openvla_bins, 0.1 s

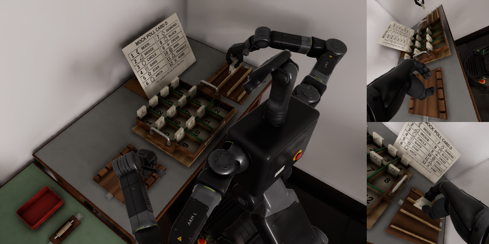R 247 -282 1476, -1 63 78, -80 -48 38, 11, tips 16 34 124, 23 60 125, 7 60 125, -10 43 56, -22 42 50. L -129 183 1126, -1 64 77, -28 74 -61, 30, tips 15 -25 124, 24 -70 125, 7 -69 125, -10 -41 66, -22 -39 60. Base. Camera 1150, 1 -64 -77

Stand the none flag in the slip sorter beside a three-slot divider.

115 139 118 128 128 128 0 128 128 128 128 128 128 128 128 128 128 128 128 128 128 128 128 128 128 128 128 128 80 128 128 128 128 128 128 128 128 128 128 128 128 128 128 128 128 128 128
